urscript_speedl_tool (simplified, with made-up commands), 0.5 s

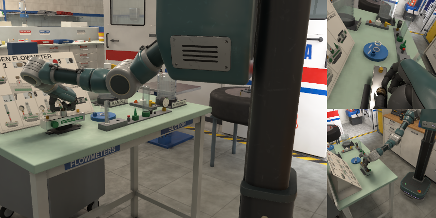R -370 324 1191, -19 92 33, 82 -4 58, 10, tips 18 30 106, 17 65 108, 7 44 74, -10 40 66, -21 39 60. Base. Camera 395, 1 25 97, 100 -2 0

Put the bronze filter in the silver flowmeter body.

speedl(in_tool([-0.001, 0.000, 0.004, 0.00, 0.00, 0.00]), a=5)
rq_move(241)
set_thumb([0.000, 0.012, -0.002])
set_index([0.001, -0.002, -0.001])
set_middle([0.000, 0.000, 0.000])
set_ring([0.000, 0.000, 0.000])
set_little([0.000, 0.000, 0.000])
set_base([0.000, 0.000, 0.000])
